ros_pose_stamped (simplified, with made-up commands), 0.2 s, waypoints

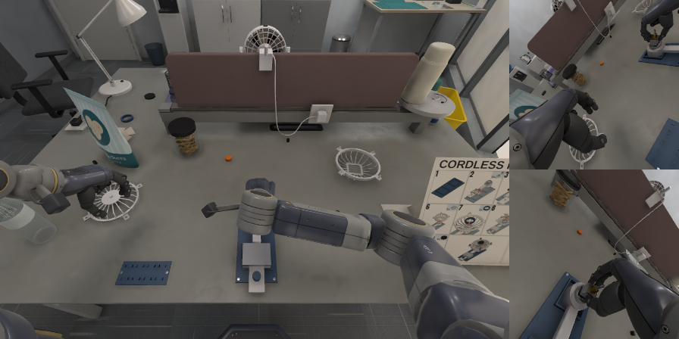R 462 -5 81, 13 -10 -99, 99 3 12, 16, tips 15 32 124, 23 63 125, 6 63 125, -10 42 56, -22 42 51. L 410 345 172, 0 0 -100, -91 42 0, 50, tips 15 -14 124, 23 -79 125, 6 -79 125, -10 -40 66, -21 -39 59. Base. Head 0 48. Camera 112 2 624, 67 0 -74, 0 -100 0
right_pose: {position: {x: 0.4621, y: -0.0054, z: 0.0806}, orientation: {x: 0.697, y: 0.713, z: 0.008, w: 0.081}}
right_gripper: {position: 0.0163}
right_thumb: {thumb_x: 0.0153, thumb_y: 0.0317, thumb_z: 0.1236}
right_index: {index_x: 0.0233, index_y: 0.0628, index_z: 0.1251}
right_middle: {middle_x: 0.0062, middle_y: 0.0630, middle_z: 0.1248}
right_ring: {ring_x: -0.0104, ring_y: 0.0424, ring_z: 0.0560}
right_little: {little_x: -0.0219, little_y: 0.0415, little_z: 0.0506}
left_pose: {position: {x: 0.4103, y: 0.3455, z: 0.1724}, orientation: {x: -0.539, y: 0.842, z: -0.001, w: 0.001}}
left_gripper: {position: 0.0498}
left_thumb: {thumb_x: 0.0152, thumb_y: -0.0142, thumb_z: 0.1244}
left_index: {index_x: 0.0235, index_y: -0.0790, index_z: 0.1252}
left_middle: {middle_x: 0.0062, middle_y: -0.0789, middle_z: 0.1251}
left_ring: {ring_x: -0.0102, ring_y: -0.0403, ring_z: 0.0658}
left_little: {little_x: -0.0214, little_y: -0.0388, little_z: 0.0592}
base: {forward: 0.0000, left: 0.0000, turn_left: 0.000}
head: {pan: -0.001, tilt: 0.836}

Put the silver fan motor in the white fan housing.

right_pose: {position: {x: 0.4620, y: -0.0055, z: 0.0761}, orientation: {x: 0.697, y: 0.712, z: 0.008, w: 0.082}}
right_gripper: {position: 0.0016}
right_thumb: {thumb_x: 0.0173, thumb_y: 0.0557, thumb_z: 0.1146}
right_index: {index_x: 0.0214, index_y: 0.0490, index_z: 0.1201}
right_middle: {middle_x: 0.0055, middle_y: 0.0505, middle_z: 0.1196}
right_ring: {ring_x: -0.0106, ring_y: 0.0425, ring_z: 0.0558}
right_little: {little_x: -0.0215, little_y: 0.0415, little_z: 0.0506}
left_pose: {position: {x: 0.4106, y: 0.3453, z: 0.1724}, orientation: {x: -0.539, y: 0.842, z: -0.001, w: 0.000}}
left_thumb: {thumb_x: 0.0153, thumb_y: -0.0142, thumb_z: 0.1244}
left_index: {index_x: 0.0235, index_y: -0.0792, index_z: 0.1252}
left_middle: {middle_x: 0.0062, middle_y: -0.0791, middle_z: 0.1251}
left_ring: {ring_x: -0.0102, ring_y: -0.0404, ring_z: 0.0657}
left_little: {little_x: -0.0215, little_y: -0.0389, little_z: 0.0592}
head: {pan: -0.003, tilt: 0.836}
